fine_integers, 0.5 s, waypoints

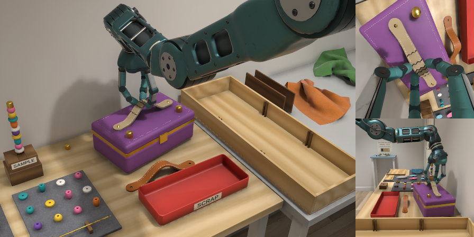R 593 -221 143, -10 1 -99, -39 92 5, 23, tips 0 -14 152, 27 16 154, -12 7 153. Base. Camera -95 508 754, 51 -66 -56, -78 -63 3
59310,-22129,14303,6138,-29780,-479,2324,0,-1432,15247,2694,1556,15430,-1241,717,15318,0,0,0

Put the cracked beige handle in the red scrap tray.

59302,-22135,17207,6164,-29776,-458,1898,0,-1280,15245,2290,1353,15327,-1186,664,15213,10,0,4
